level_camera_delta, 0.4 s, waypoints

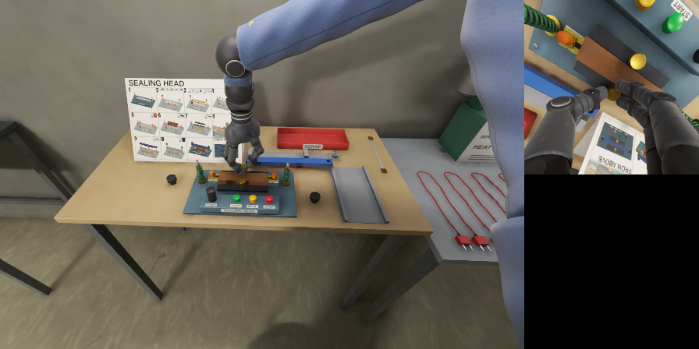R -60 510 582, 0 100 0, -88 0 -47, 12, tips 0 -17 177, 15 15 177, -15 19 178. Base. Head -4 43. Camera 574, 0 69 72, 100 0 0

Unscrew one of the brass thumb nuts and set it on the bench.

R496500502500407501488t500512495i500494498m500491497 B500500500
